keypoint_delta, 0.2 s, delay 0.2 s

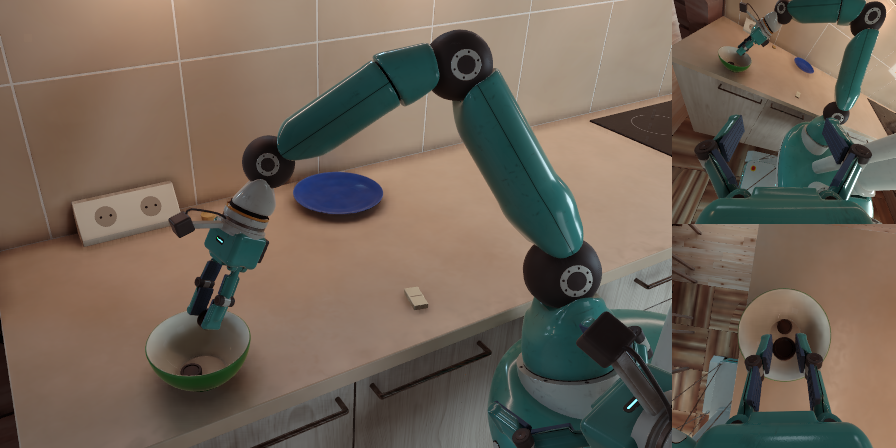R -183 577 727, -40 86 -33, -63 0 78, 29. L 176 382 404, -36 34 87, 77 -41 49, 96. Camera 688, 0 51 86, 100 0 0

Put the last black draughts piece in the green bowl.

R500518500494500507505500493 L500500500
